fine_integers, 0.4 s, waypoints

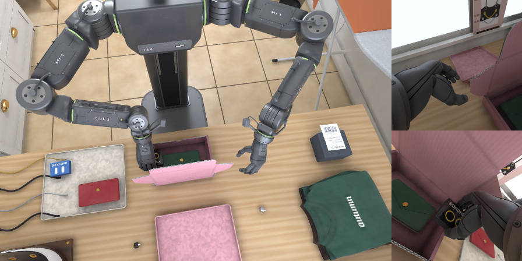R 487 -109 121, 0 0 -100, 100 0 0, 50, tips 12 6 104, 18 69 105, 3 69 105, -11 68 102, -23 71 92. L 567 205 194, 1 -50 -87, -100 0 -1, 40, tips 13 -13 105, 17 -65 106, 3 -65 105, -11 -66 102, -23 -68 92. Base. Camera 745 -7 1035, -36 8 -93, 16 99 2
48721,-10867,12086,-22167,-22219,56,4958,1222,648,10441,1758,6862,10523,330,6869,10520,-1056,6825,10247,-2337,7127,9211,56660,20465,19449,19293,-19334,5243,3957,1288,-1311,10485,1740,-6543,10551,343,-6513,10524,-1050,-6586,10185,-2306,-6772,9191,0,0,0

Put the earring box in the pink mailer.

48549,-797,12116,-22126,-22224,18,3465,1322,2248,10341,1741,6009,10439,337,6431,10452,-1040,6611,10220,-2341,7143,9213,56650,20533,19453,19288,-19335,5248,3930,1279,-1339,10482,1737,-6512,10549,341,-6454,10525,-1053,-6569,10183,-2310,-6771,9127,-13,8,0
